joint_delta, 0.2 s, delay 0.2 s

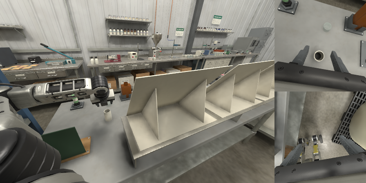R joints 135 53 -108 98 -61 105 -136, 400 -266 305, 0 0 -100, 0 -100 0, 110. L joints 101 97 -101 129 54 -92 90, 353 487 125, 30 50 -82, 86 -51 0, 64. Torso joints 344. Base. Camera 113 55 445, 70 54 -47, 61 -79 0

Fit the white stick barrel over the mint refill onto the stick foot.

L474490478509465523539500 B500500500
